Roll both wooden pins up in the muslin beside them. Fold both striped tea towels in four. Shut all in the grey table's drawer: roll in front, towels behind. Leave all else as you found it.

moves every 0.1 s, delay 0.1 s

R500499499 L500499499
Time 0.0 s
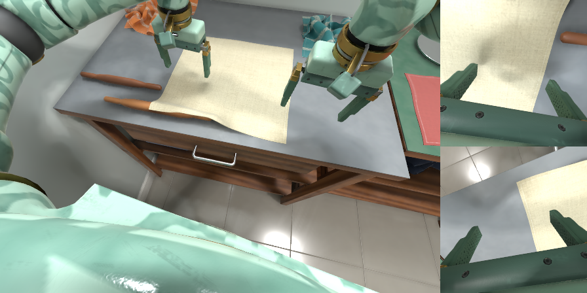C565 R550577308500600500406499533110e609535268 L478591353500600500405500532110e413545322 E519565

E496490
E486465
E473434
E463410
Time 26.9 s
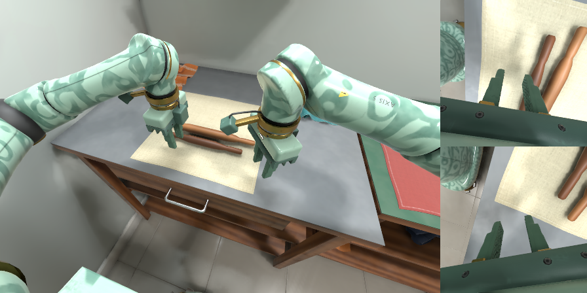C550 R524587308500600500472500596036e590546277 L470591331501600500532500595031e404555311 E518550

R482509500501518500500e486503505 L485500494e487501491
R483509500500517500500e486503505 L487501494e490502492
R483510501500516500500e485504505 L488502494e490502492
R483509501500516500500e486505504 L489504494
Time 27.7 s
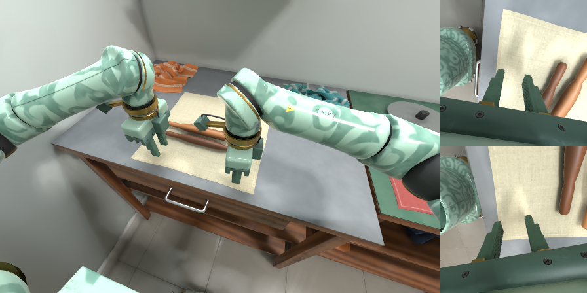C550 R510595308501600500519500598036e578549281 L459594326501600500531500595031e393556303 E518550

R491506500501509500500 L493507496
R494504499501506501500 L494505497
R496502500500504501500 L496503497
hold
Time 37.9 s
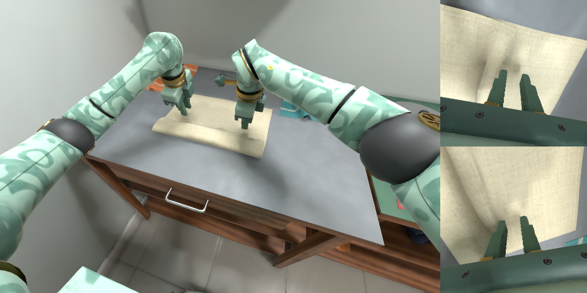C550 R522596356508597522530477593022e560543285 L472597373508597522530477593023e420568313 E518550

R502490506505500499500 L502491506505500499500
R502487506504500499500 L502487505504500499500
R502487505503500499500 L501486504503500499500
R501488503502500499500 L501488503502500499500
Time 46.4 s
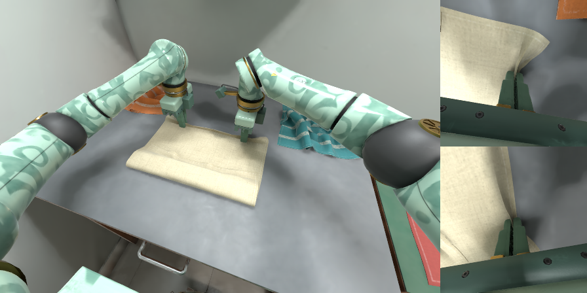C550 R520601343500600500531500595002e563545285 L470602360500600501531500595003e417565314 E518550

R500501499500500500507
hold
hold
R499496498500500500492 L499496498500500500492e499501499
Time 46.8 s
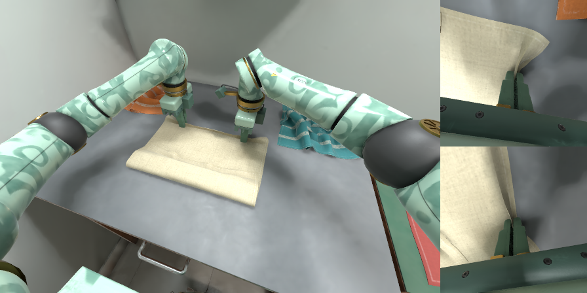C550 R519601343500600500531500595003e563545285 L470602360500600500531500595003e417565314 E518550

R499489495 L499489495
R498479492 L498479492
R497472489 L497472489
R496468487 L495468487
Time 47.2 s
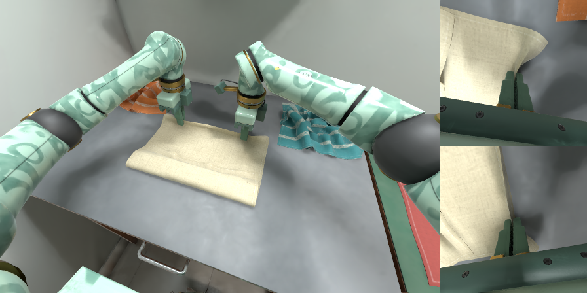C550 R519596341500600501531499595002e565542285 L469597358500600500531500595003e416563314 E518550

R495466485e508484499 L495466485
R495468484 L495468484e485471500
R495473483 L494472482
R494478481 L493477480
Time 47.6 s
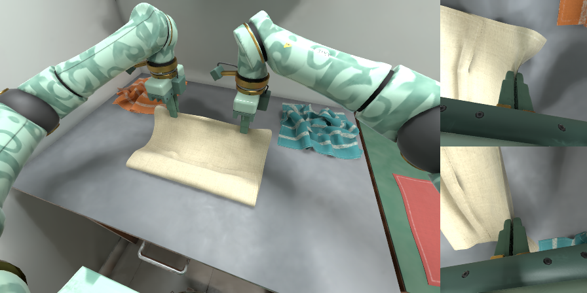C550 R517583335500600501531499595002e568536285 L467584352500600500531500595003e410552315 E518550

R493482478 L493481478
R492483475 L492483475e482481493
R491484472 L491484472e481480491
R491486470 L490486470
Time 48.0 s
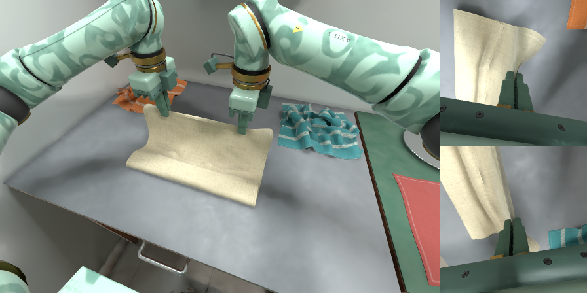C550 R514575326500600501531499595002e572531284 L464576342500600501531500595003e403544312 E518550

R491487470 L490488469
R491491470 L490492470
R491494471 L490495471
R491499472 L491498472
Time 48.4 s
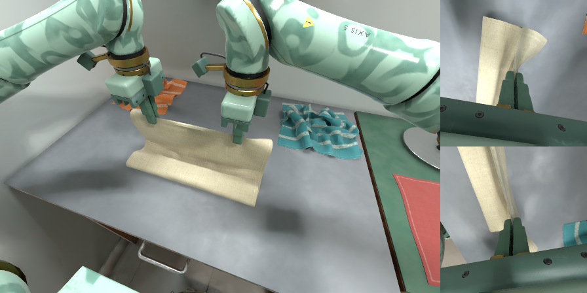C550 R510571314500600501531499595002e575530283 L460572330500600500531500595003e396538308 E518550

R491503473e499509501 L491502472499500501500
R491506473498500500500 L491506472498500501500
R492509473497500501500 L491509472497500501500
R492511473497500501500 L491511473497500501500
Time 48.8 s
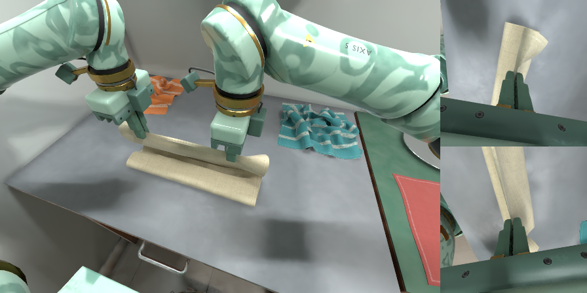C550 R506572303500600499531501595002e575532283 L457573319500600499531501595003e390537303 E518550

R492512474497500501500 L492513475497500501500
R493513477496500501500 L492513478496500501500
R494514481496500501500 L493514481496500501500
R495515484497500501500 L495515484497500501500
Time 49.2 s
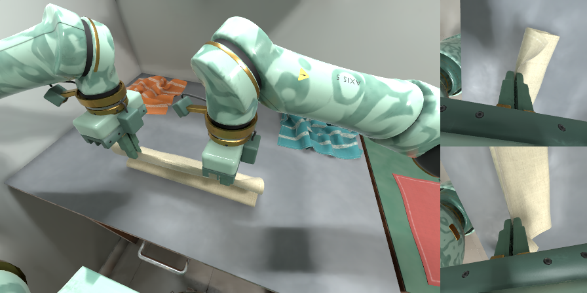C550 R503578293498600495531506595002e574538283 L453579309499600494531506595003e385539299 E518550

R495517485497500500500 L495516485497500501500
R496518486497500501500 L495518486497500502500
R496520487496500501500e498523498 L495520487496500502500
R497522488496500501500 L497522488496500501500
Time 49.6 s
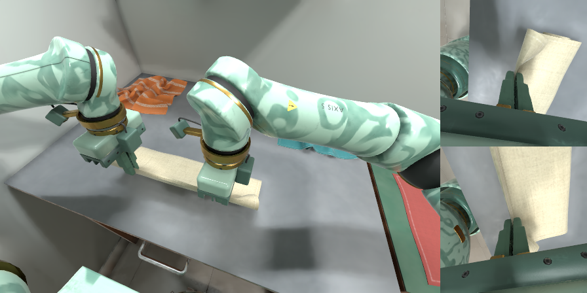C550 R501585287497599490531510595002e573545283 L451586303496599490531510595003e383541296 E518550

R497522488496500501500 L497521489497500501500
R497519490497500501500 L497519490497500501500
R497517491497500501500 L497517492497500501500
R498512494 L498513494
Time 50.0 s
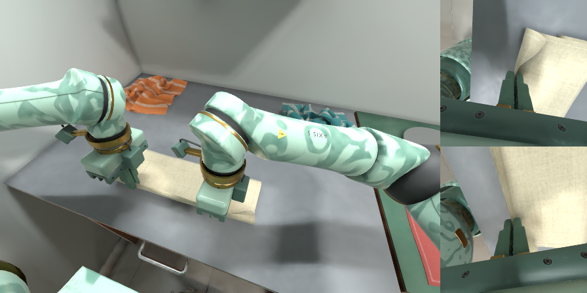C550 R500594283495599485531515594002e573553282 L450595299495599485531516594003e382544294 E518550

R499508496 L498508496499500500500
R500504498
hold
R500500499499500500500
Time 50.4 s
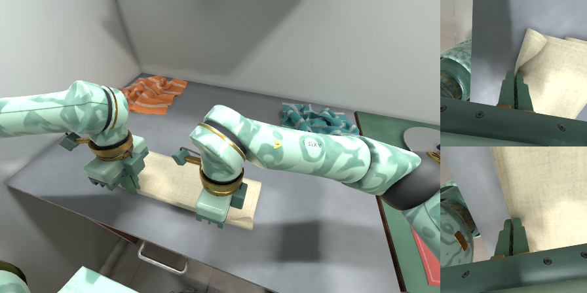C550 R499597281495599484531517594002e573557281 L449598298495599484531517594003e381546293 E518550

hold
hold
hold
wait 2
R500499498500500500522 L499500498500500501522
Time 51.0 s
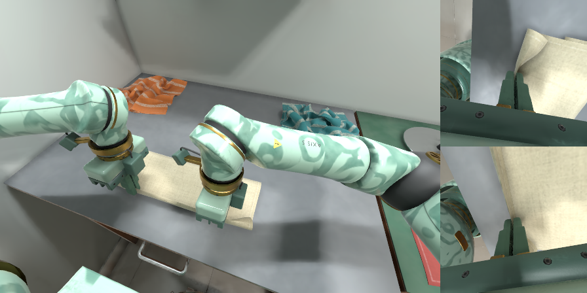C550 R499597281495598483531517594002e573557281 L449598298495599484531517594003e381546293 E518550

R500499496 L499500496
hold
hold
hold
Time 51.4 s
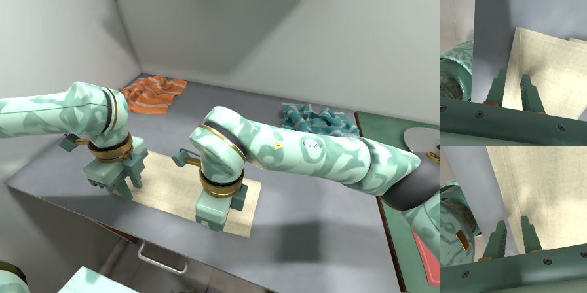C550 R499597280495598483531517594024e573557281 L449598297494599484531517594025e381546293 E518550

hold
hold
hold
R500496499 L500495499
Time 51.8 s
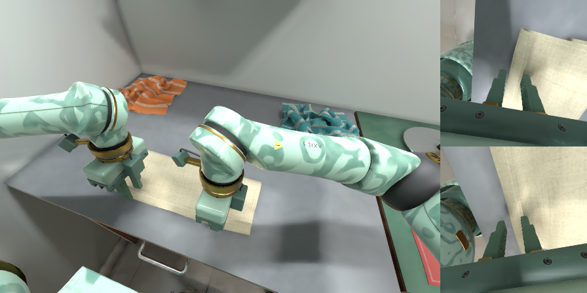C550 R499597280495598483531517594024e573557281 L449598297494598484531517594025e381546293 E518550

R500492499 L500491499
R500487499 L500485499
R501483499 L501482499
R502481499 L501482499
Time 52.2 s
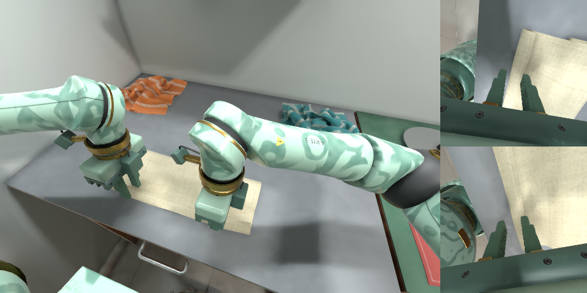C550 R499594280495598483531517594024e573555282 L449594297494599484531517594025e381544294 E518550

R503483499 L502485499
R507486499501498500500 L504490501
R511488500501497500500 L507493503501500499500
R518489501502495500500 L511495505502500499500
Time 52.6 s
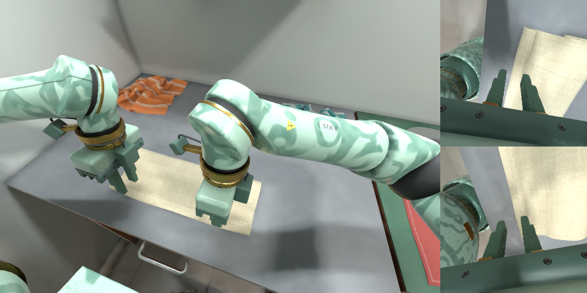C550 R501587280495599484530517594024e574550282 L450588297494599484531517594025e382542295 E518550

R525490501503493500500e522492495 L515495507503500499500
R531490501504490500500 L519496509504500499500
R534491502504489500500 L522496510504500499500
R536491503504488500500 L523497511504500498500
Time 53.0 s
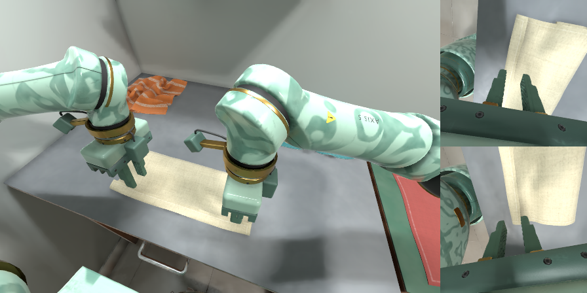C550 R510583280496599488520513597024e583546280 L456586300496599488531513594025e387542300 E518550

R537492503504488499500 L523497510504500498500
R536493503504488499500 L522498510504500499500
R535494503503488500500 L520499509504500499500
R535495505503487500500e530492480 L519500508503500499500
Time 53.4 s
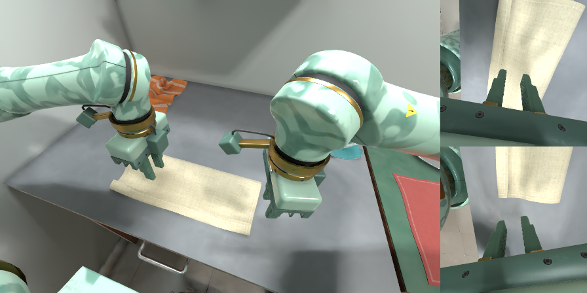C550 R525580282498600494503507600024e597540274 L466585304498600493531507595025e396543308 E518550

R535496505502487499500 L519501507503500499500
R537496506502486499500 L519502507503500499500
R539495507502485499500 L519503507503500499500
R536496507502485500500 L518503506502500499500e517508508
